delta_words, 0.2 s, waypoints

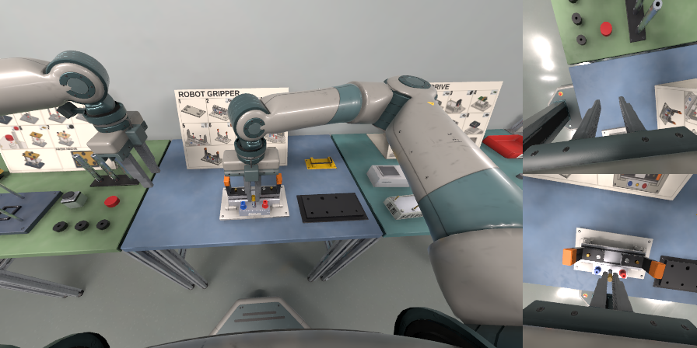R -23 431 302, 0 100 0, 100 0 5, 12. L -314 371 330, 0 100 0, -3 0 100, 43. Base. Camera 528, 0 74 67, 100 0 0

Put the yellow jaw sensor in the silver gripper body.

R down 2 tipaway 0 close 11 L right 0
